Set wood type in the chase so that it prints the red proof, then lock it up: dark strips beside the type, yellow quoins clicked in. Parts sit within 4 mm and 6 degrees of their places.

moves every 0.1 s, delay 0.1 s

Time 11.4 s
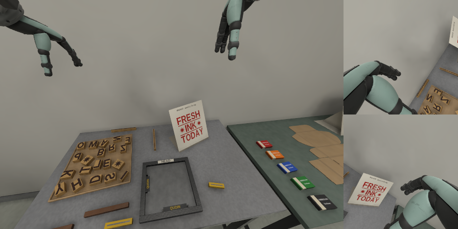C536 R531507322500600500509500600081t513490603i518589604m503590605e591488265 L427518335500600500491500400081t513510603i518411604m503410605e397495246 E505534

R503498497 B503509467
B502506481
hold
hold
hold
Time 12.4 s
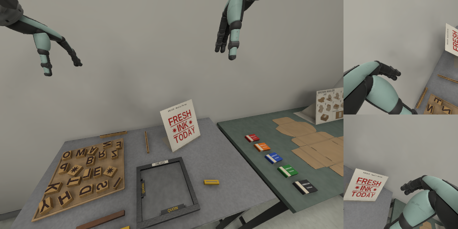C536 R531507322500600500509500600081t513490603i518589604m503590605e591488265 L427518335500600500491500400081t513510603i518411604m503410605e397495246 E505534

E571537
E594549
E598552
E581542
E549526
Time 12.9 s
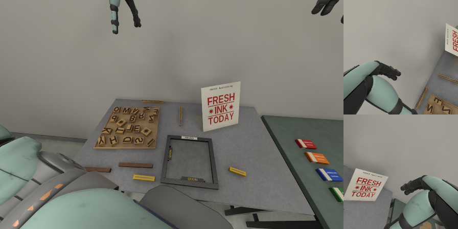C548 R566503305500600500548500588081t513490603i518589604m503590605e599484229 L475514358500600500452500412081t513510603i518411604m503410605e413491289 E529546

hold
hold
hold
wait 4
Li499500500m500508500
Li497500500m500529494
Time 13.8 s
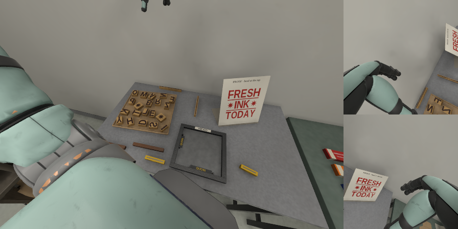C552 R575501298500600500558500581081t513490603i518589604m503590605e598483218 L491513362500600500442500419081t513510603i518411604m503410605e420489300 E535550

Li496500500m501546476
Li496500500m502541464
Lm503522468
hold
hold
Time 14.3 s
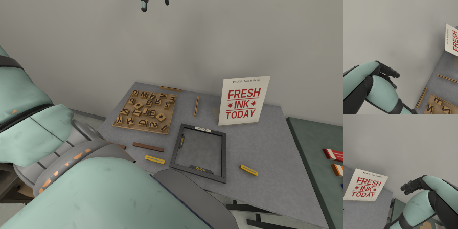C552 R575501298500600500558500581081t513490603i518589604m503590605e598483218 L491513362500600500442500419061t513510603i513412604m505462572e420489300 E535550

Lm500501495
R501499497 L500500498t500497501i500504501
R506498494500503500500 L499506498501502501500t500491501i500510501e495506506
R513497490500506500500 L498515498501505501500t500489501i500512500
R522496483500510500500 L497528499502509502500t500488500i500509499
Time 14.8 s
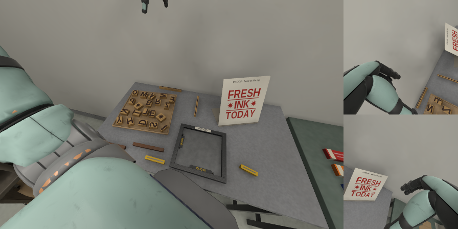C552 R576501297500600500560500580081t513490603i518589604m503590605e598483217 L490514362500600501441500419054t513507604i513418606m505464563e419491301 E535550

R530495477500513500500 L495539499502512503500t500489500i500509500
R535494473500516500500 L494545498503514503500t500488500i500505500
R538495472500517499500 L494548498503515503500t500495500i500505500
R539496472500517499500 L494549499503515503500t500497500i500504500
R539498472499517500500 L494550499503514503500t500497500i500504500
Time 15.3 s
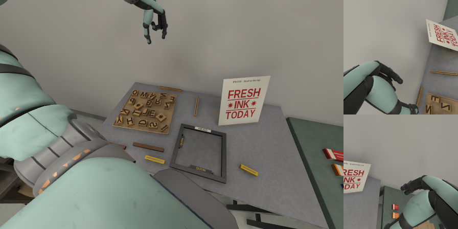C552 R592500286500600501578500563081t513490603i518589604m503590605e601483206 L488536362495600506424500435030t513490605i513431605m505464562e409505309 E535550

R539501472499518500500 L494550499504514503500
R538503472500517499500 L494549500504515502500t500498500i500503500
R535503473500516499500 L496548502504515502500t500486498i501515497m500500498
R530502477499514499500 L499546505504514502500t500499500i500501500m500499500
R522501483499510499500 L502544512504512502500i500496500m500500501
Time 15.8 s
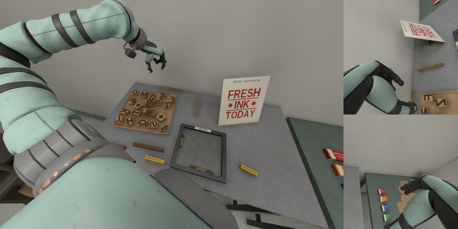C552 R613501271499600501594500535081t513490603i518589604m503590605e604487195 L485565363494599515409501459021t513485604i513439605m505464562e400530317 E535550

R514500489500506499500 L506543518504512501500m500500501
R507500495500503500500 L510542521503512501500
L512542522503512501500
L512542523504512501500
L511542523505511500500
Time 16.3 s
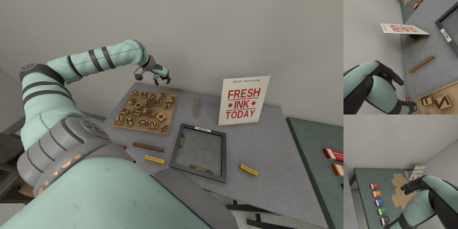C551 R620502267500600500597500525081t513490603i518589604m503590605e604488192 L489590373496597522402500482024t513486605i513435605m505464562e404551326 E535550

R499498497 L510541522505511500500
L510541522504511500500
L510541523504511500500
L510541523504511500500
L509538522504511500500
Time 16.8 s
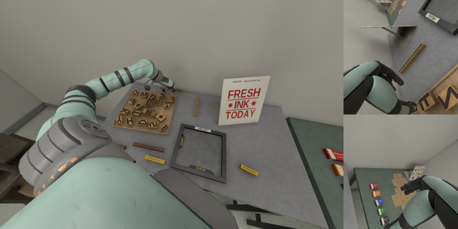C551 R620501266500600500597500525081t513490603i518589604m503590605e604487192 L496614387502596529400500505024t513486605i513435605m505464562e417573330 E535550

L507534519504509500500
L505523514503506500500
L502511508502503499500
L499504503
L499499500
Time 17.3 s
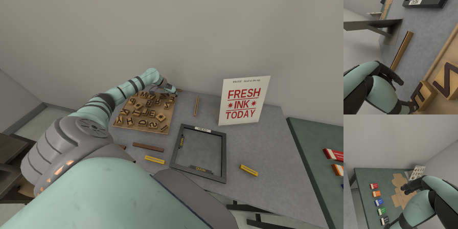C552 R620502266500600500597500525081t513490603i518589604m503590605e604487192 L500630395507594533402500520024t513486605i513435605m505464562e429583332 E535550

hold
hold
hold
hold
R500498498 L499497499
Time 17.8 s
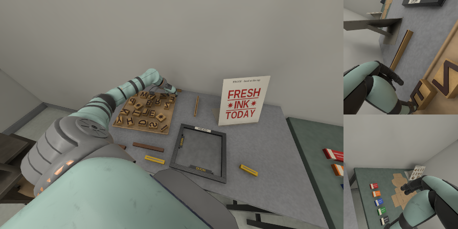C552 R620501266500600500597500525081t513490603i518589604m503590605e604487192 L500631396507594534402500520024t513486605i513435605m505464562e429584332 E535550

L499496498
hold
hold
R500498498
hold
L499502500500501501500
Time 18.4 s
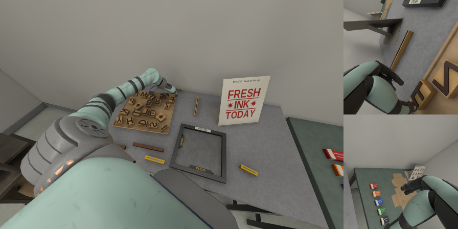C552 R620501266500600500597500525081t513490603i518589604m503590605e604487192 L500630396507594534402501520024t513486605i513435605m505464562e429583332 E535550

L498506500
L499508500
L499509500
L499510499
L499512499
